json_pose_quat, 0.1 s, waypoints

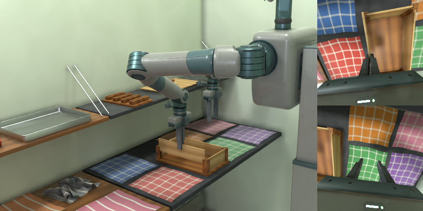R 550 -272 157, 0 0 -100, 0 -100 0, 55. L 503 92 114, 0 -1 -100, -1 -100 1, 5. Base. Camera -551 1476 816, 63 -73 -27, -77 -64 -4
{"right": {"position": [0.550, -0.272, 0.157], "rotation": [0.002, -1.000, 0.001, 0.000], "gripper": 0.055}, "left": {"position": [0.503, 0.092, 0.114], "rotation": [0.003, 1.000, -0.004, 0.002], "gripper": 0.005}, "base": [0.000, 0.000, 0.000]}

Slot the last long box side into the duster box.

{"right": {"position": [0.550, -0.272, 0.158], "rotation": [0.001, -1.000, 0.004, 0.002]}, "left": {"position": [0.503, 0.092, 0.107], "rotation": [-0.001, 1.000, -0.005, 0.002], "gripper": 0.000}}
